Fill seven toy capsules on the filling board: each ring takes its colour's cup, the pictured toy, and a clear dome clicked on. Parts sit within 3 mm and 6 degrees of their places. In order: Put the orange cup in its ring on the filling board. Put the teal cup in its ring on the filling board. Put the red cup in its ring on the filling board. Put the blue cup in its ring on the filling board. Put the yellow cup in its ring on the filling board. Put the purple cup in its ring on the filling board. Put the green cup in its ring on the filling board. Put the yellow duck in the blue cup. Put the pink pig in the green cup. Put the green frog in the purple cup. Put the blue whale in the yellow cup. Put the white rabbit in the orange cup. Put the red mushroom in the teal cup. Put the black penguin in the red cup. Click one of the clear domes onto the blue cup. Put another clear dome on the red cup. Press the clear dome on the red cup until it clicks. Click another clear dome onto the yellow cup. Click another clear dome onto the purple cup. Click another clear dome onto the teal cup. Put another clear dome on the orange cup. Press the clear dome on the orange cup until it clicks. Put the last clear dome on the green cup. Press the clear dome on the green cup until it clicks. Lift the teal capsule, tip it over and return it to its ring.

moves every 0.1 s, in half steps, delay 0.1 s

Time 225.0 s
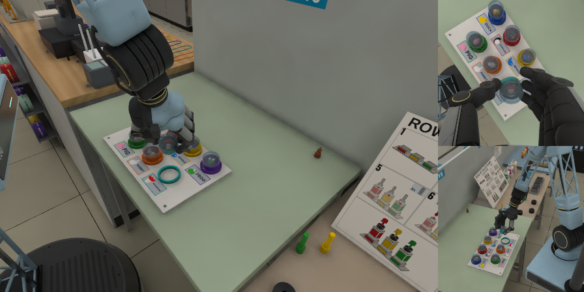C540 R471599381501587549600497503041t500468675i530526677m500532678r470530678e420435342

R509456510537504503500
R512456511536504501500
R513456513536504501500e510508453
R513456513536504501500
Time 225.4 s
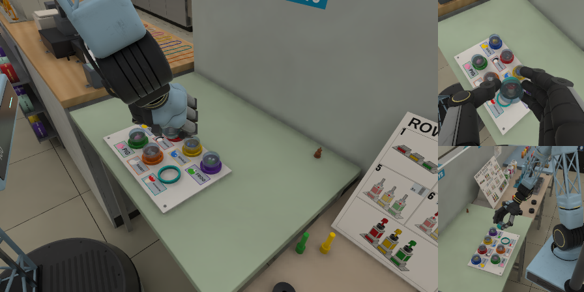C540 R473590383502574567600498500041t500468675i530526677m500532678r470530678e420435333

R515456514536506501500
R514456517538506500500
R512456517538504500500
R514458517536504501500
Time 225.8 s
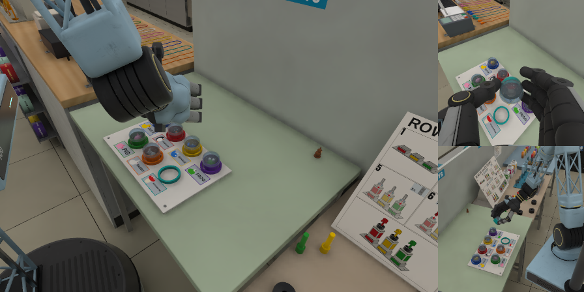C540 R477579387504552585600498496041t500468675i530526677m500532678r470530678e424438326

R517458520536504501500
R516458522537504498500
R515458520537506498500
R516458522535506499500
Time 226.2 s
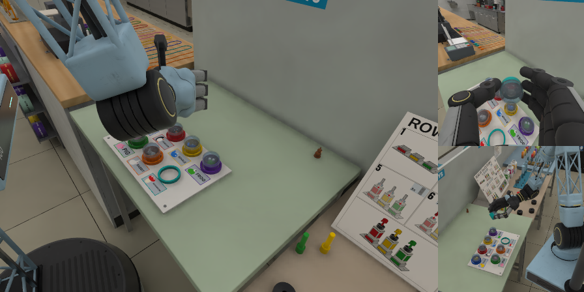C540 R480570391508531595600499492041t500468675i530526677m500532678r470530678e429442321

R516458524535504499500
R518458524537504498500
R520458523537504498500
R519458525537504496500
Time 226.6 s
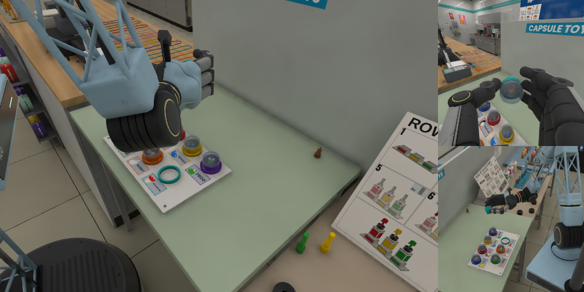C540 R484560396511506599599500489041t500468675i530526677m500532678r470530678e437448315

R518458528537504496500
R518458528537506496500
R520458529537506496500
R521458531537504496500
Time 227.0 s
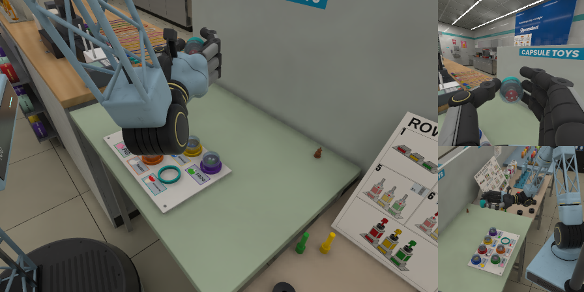C540 R489548403514477596599500485041t500468675i530526677m500532678r470530678e445455312

R521458531535504497500
R521458531535504497500
R519462532534504495500
R517470526528504497500
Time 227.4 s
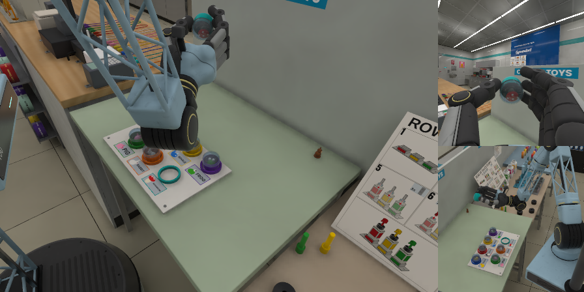C540 R493539409516454587598501482041t500468675i530526677m500532678r470530678e454464310

R513478519520502498500
R506486513512502498500
R504494507506502500500
hold
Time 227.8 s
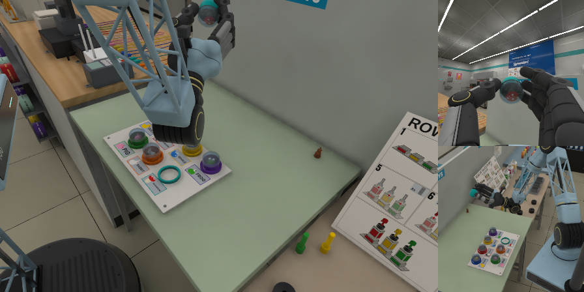C540 R495536411517447583598502481041t500468675i530526677m500532678r470530678e458469311

hold
R495506497496498501500
R492512490490498501500
R488520483482498502500
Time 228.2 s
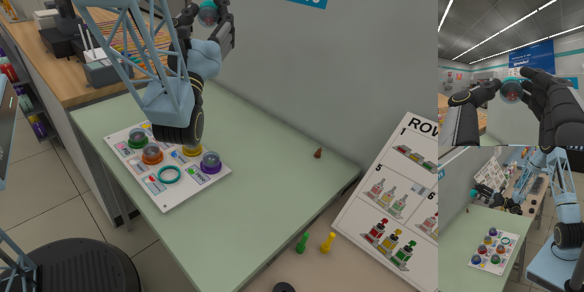C540 R494538410516450585598501482041t500468675i530526677m500532678r470530678e457467310

R485528480476498504500
R482534476470496505500
R481536473466494505500
R481536473466494505500
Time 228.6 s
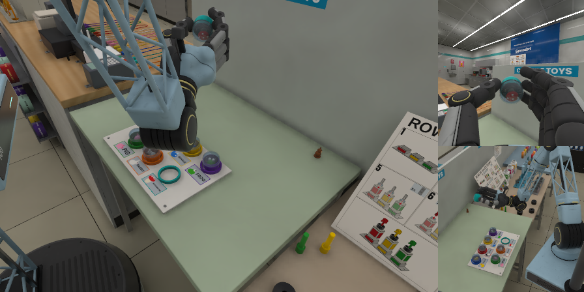C540 R490546405515473595599501485041t500468675i530526677m500532678r470530678e449459311

R481538475465496503500
R481540475463496504500
R481538475463494504500
R482536476465494503500
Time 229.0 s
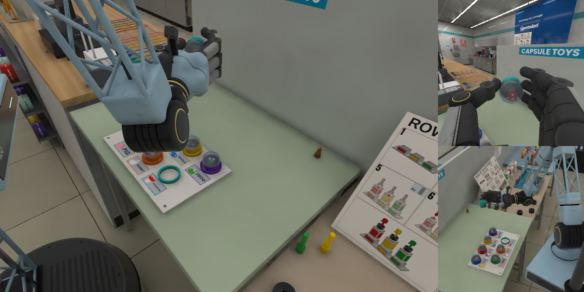C540 R486554400512495599599500488041t500468675i530526677m500532678r470530678e439450314

R482538476465494503500
R482538476463496504500
R482538478463496504500
R483538480465494501500
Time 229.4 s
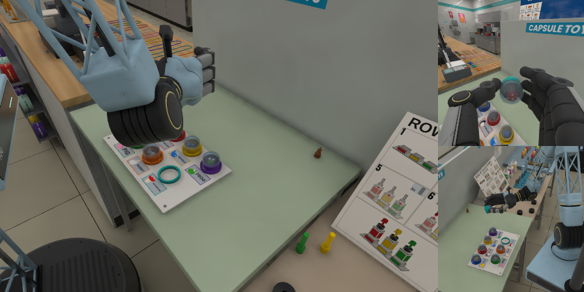C540 R482563395509521597600500491041t500468675i530526677m500532678r470530678e431443319

R485538480465494501500
R484538478465496501500
R483536480465496501500
R486538482463494502500
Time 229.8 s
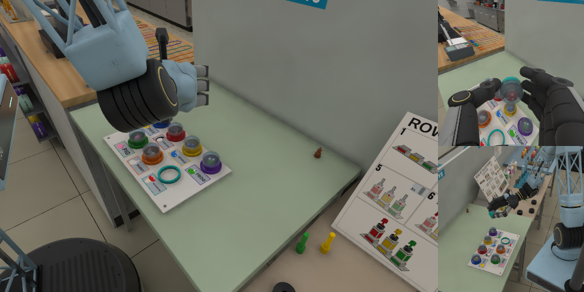C540 R479572390506545589600498494041t500468675i530526677m500532678r470530678e424438325

R486538483463494502500
R486538483465496501500
R484538484465496501500
R486538483464494499500
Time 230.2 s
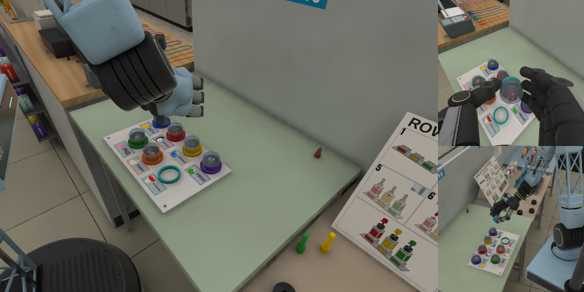C540 R475583385502569573600498499041t500468675i530526677m500532678r470530678e418434331

R487540485464494499500
R487540487464496499500
R486540488464496499500
R486540488464496499500
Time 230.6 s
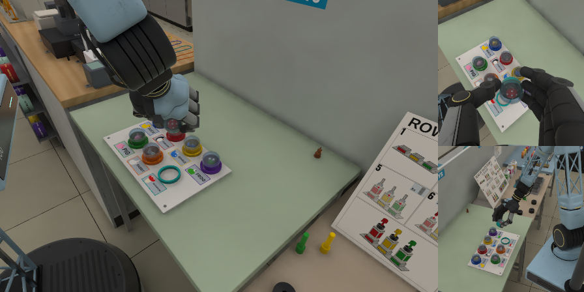C540 R472592382500585553600498503041t500468675i530526677m500532678r470530678e415433337

R488540489464496499500
R491540490463496497500
R489540491463494497500
R489538493465494497500e509506546
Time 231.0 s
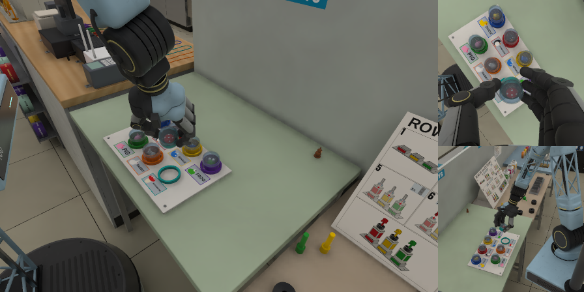C540 R470600379500595532600497507041t500468675i530526677m500532678r470530678e416433346

R492536494468496498500e513508546
R492534496472496497500e514510554
R493532498474496498500e510512564
R494528500476498497500e508514565
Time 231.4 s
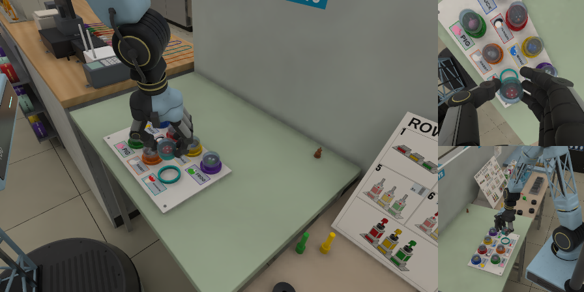C540 R469608378502599512599497510041t500468675i530526677m500532678r470530678e418435357

R497522499480498498500e503512560
R497514499487498498500
R497508499491498499500
hold
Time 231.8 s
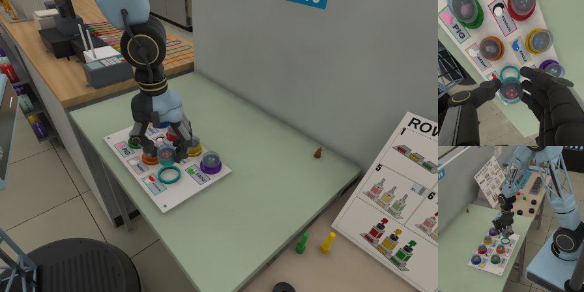C540 R468611377503600501599497512041t500468675i530526677m500532678r470530678e419437366

R500502500498500501500
hold
hold
R499500503
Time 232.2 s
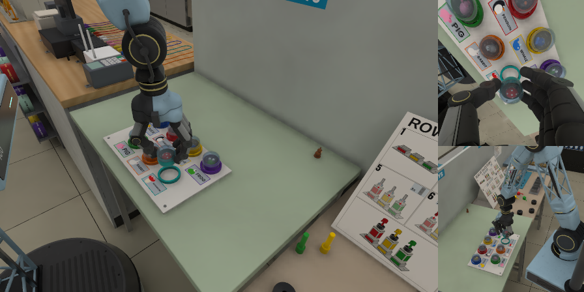C540 R468611377503600500599497512041t500468675i530526677m500532678r470530678e419437367

R496500514495500497500e494502521
R492502528491500497500e488504540
R489504537488500495500e483506550
R491506537488500495500e483508552
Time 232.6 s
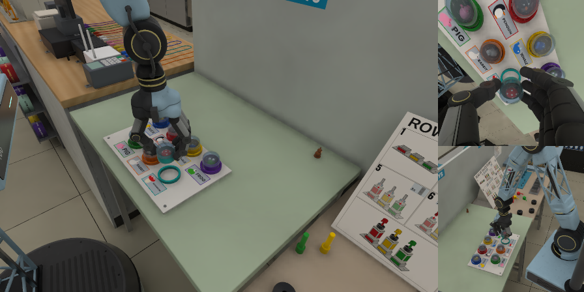C540 R467612382505600495599496512041t500468675i530526677m500532678r470530678e417438374

R493504525491500499500e488508540
R497502509494500500500e494504521
R506498473e503498491
R516494444e508494468
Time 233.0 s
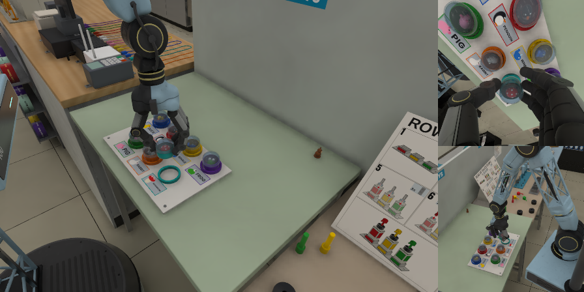C540 R467612382506599490599495512041t500468675i530526677m500532678r470530678e415439378

R512494454e508494472
Re503498491
hold
hold
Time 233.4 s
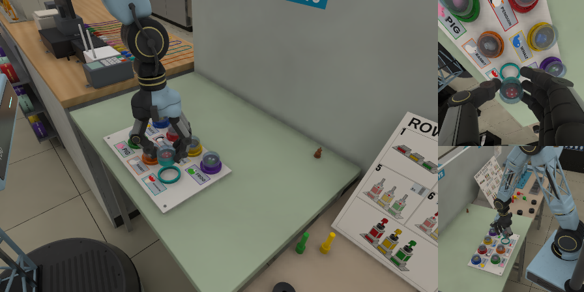C540 R468612378506599490599495512041t500468675i530526677m500532678r470530678e416438375

R495502512
R492504526497500499500
R490504535
R488504535497500499500
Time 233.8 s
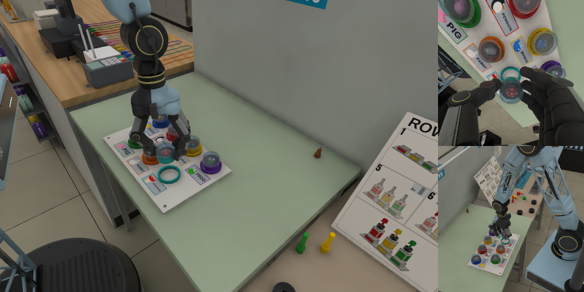C540 R466612383506599489599495512041t500468675i530526677m500532678r470530678e415439379

R492504526497500499500
R497502509
R508496474
R517492444
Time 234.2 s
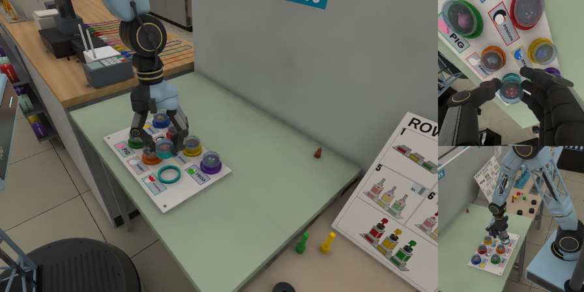C540 R466613383507599487599495512041t500468675i530526677m500532678r470530678e414439381

R513494456
hold
R500498500
hold
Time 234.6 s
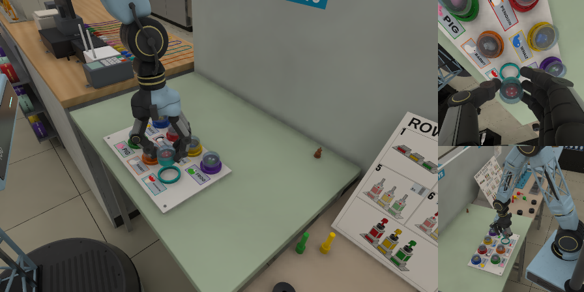C540 R468612378507599488599495512041t500468675i530526677m500532678r470530678e415438377

hold
hold
R496502514
R492504526
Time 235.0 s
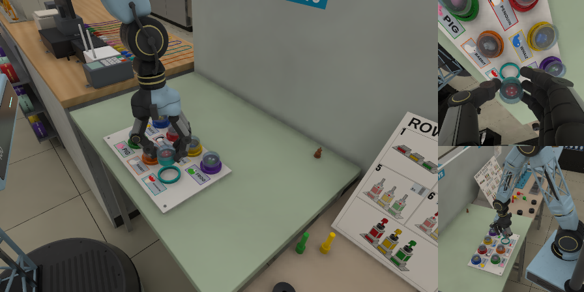C540 R468612379507599488599495512041t500468675i530526677m500532678r470530678e415438378

R488506533
R488504533
R492502526502500499500t500507499m500490498r500494499
R497500509
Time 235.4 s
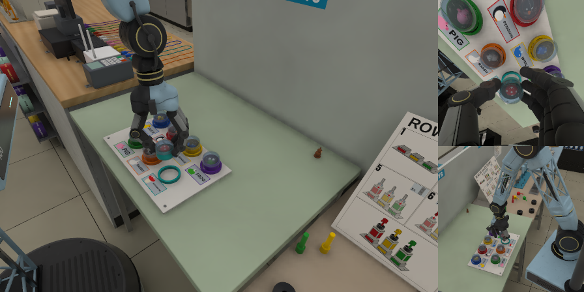C540 R466613385507599488599494512041t500468675i530526677m500532678r470529678e413439382

R508496472t500506499i500501500m500491498r500495499
R517492444t500505499i500502500m500493498r500497499
R515494455t500506499
hold
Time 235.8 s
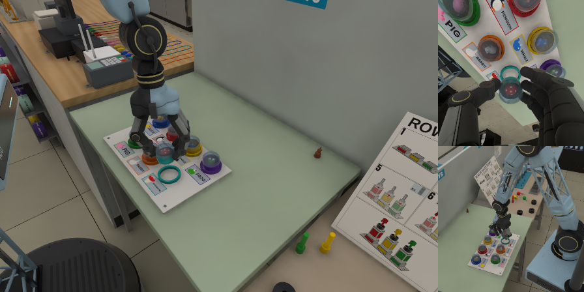C540 R468612378507599489599494512041t500467676i530527677m500531678r470529678e415438377

Rm500494498
R500500500
hold
hold
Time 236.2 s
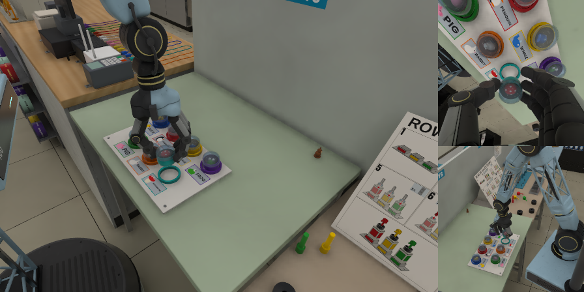C540 R468612378507599488599494512041t500467676i530528677m500531678r470529677e415438377

R500506500503500501500
R501512497508500504500t500507498i500499500m500493499
R503520495512500505500t500508498
R503528495514500504500t500509498i500498500m500492498r500496499
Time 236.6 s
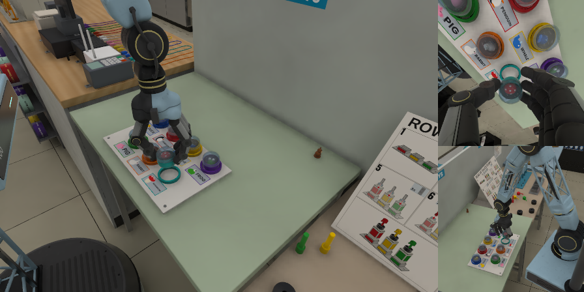C540 R468615377505600494599496512041t500467676i530527677m500531678r470529677e420439373

R503534497511500503500t500508498i500499500
R504534499509500503500t500507498m500493498r500497499
R500528500t500506499i500501500
R499522498504500501500
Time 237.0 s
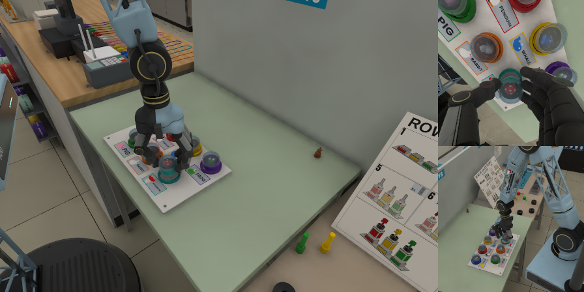C540 R469621377503600499599497512041t500467676i530526677m500531678r470529677e430443367

R497516499
R501508497
R500504500m500494499
hold
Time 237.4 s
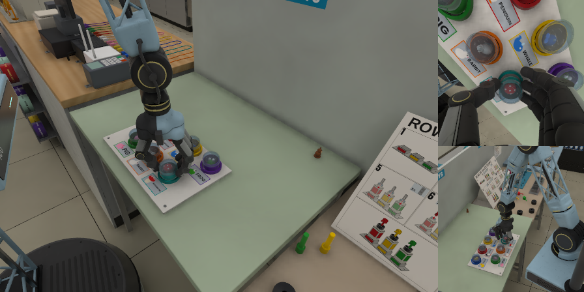C540 R469624377503600501599497512041t500467676i530527677m500531678r470529677e432445366

hold
hold
R499502503
R497504503
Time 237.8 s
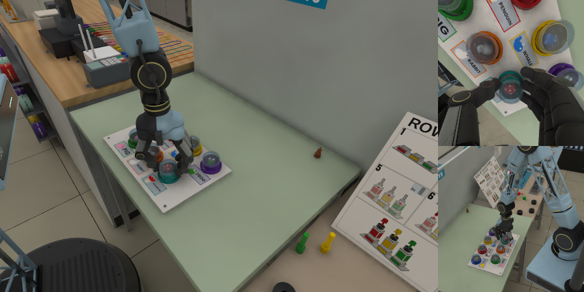C540 R468624377503600501599497512041t500467676i530527677m500531678r470529677e433445366

R499506503
R500506500
R500504500
R500502500
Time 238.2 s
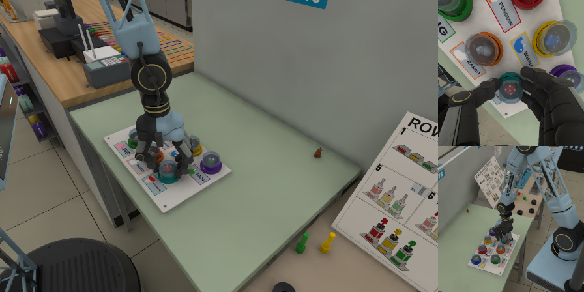C540 R468625377503600501599497512041t500467676i530527677m500531678r470529677e434446367

Rt500507498m500493498
R500502500t500508498i500499500m500492498
Rt500509498r500496499
hold
Rr500495499
R500498500503500503500
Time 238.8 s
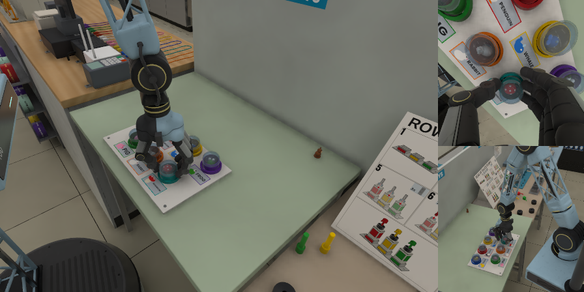C540 R468625377503600500599497512040t500468676i530526677m500531678r470529677e434446367

R501494497508500506500
R504492494511500509500t500507498r500496499
R504490492514500510500t500506499i500501500m500493499r500497500e518500431
R503492495513500508500t500507498m500492498r500496499e513502443
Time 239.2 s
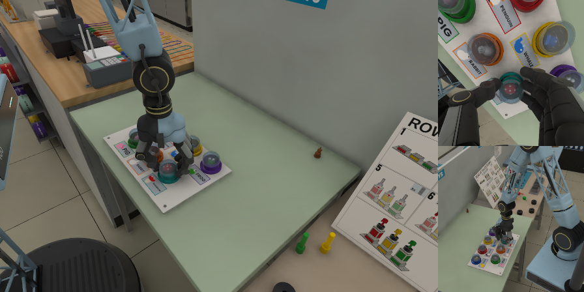C540 R469624377498600506599501512041t500467676i530526677m500531678r470529677e437445356

R502496499508500506500m500493498
Rt500506498r500497499
hold
Rt500506499
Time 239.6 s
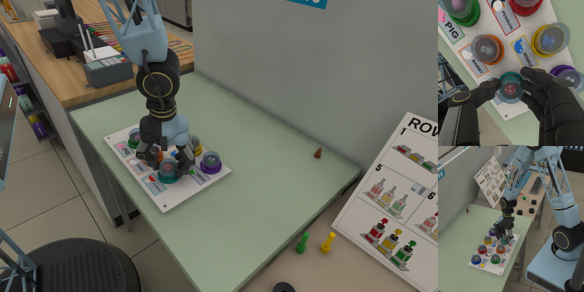C540 R469623377494599511599504512041t500467676i530527677m500531678r470529677e438446352

hold
Rt500507499r500496500
Rt500509498i500499500m500492499
R500500500497500497500t500506499i500501500m500494499r500497500
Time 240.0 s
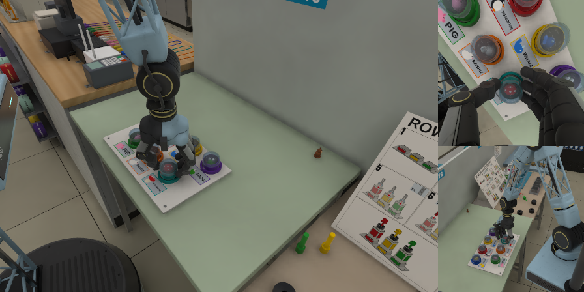C540 R469623377494599511599504512041t500467676i530527677m500531678r470529678e438446352

R498504501491500492500r500497499e488496540
R496506506486500490500m500493498e484498560
R496508506486500490500t500507498i500499500r500496499
R497508503489500491500t500508498m500492498
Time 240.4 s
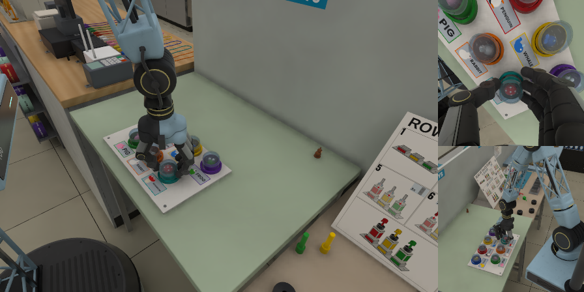C540 R469624377500600504599500512041t500467676i530528677m500531678r470529678e435445362

Rt500506498i500499500m500494499r500497499
R500502500
R502502499i500501500
hold
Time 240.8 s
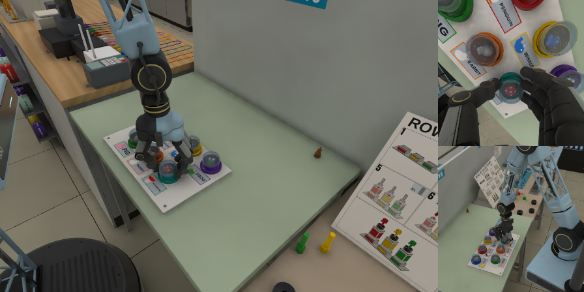C540 R468625377503600501599497512041t500467676i530527677m500531678r470529678e434446367

hold
hold
Rt500504499m500496499r500498500
Rt500501500m500499500r500499500
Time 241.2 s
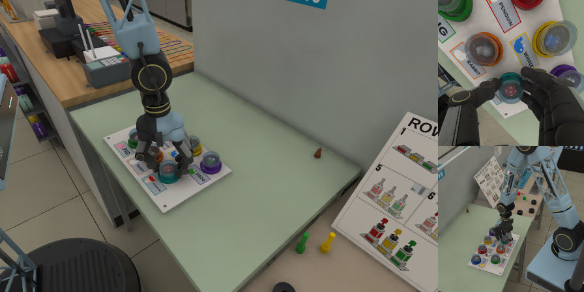C540 R468625377503600501599497512044t500466676i530528677m500533678r470530678e434446367

Rt500499500m500501500r500501500
Ri500501500
Rt500499500i500502500m500501500r500501500
Rt500499500i500502500m500501500r500502500
Rt500495500i500505500m500505500r500505500
Rt500490500i500510500m500508500r500510500
Rt500489500i500513501m500510500r500511500
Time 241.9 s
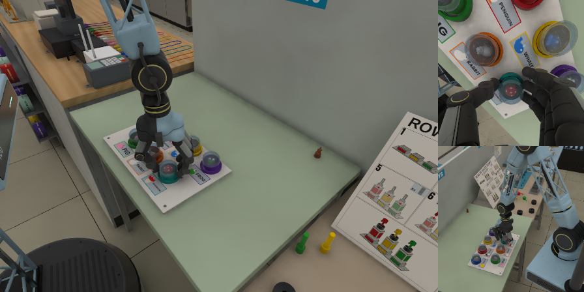C540 R468625377503600501599497512055t500460676i530535678m500538678r470537678e434446367

Rt500489500i500513501m500510500r500511500
Rt500493500
Ri500505500
Rr500502500
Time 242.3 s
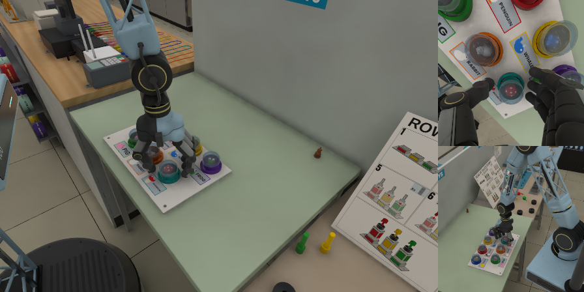C540 R468625377503600501599497512071t500452676i530546678m500546678r470546678e434446367

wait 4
R500498500
R500496500
R500492500
R500484500
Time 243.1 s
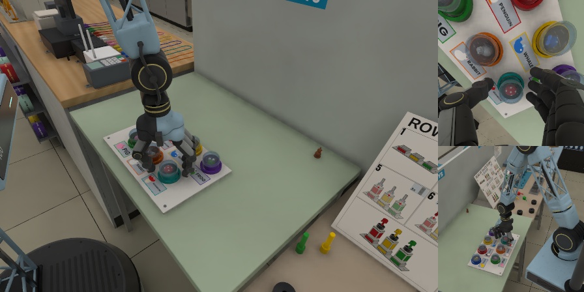C540 R468624378503600501599497512072t500452676i530546678m500547678r470546678e433445366

R500474500
R500462500
R500448500
R498436501
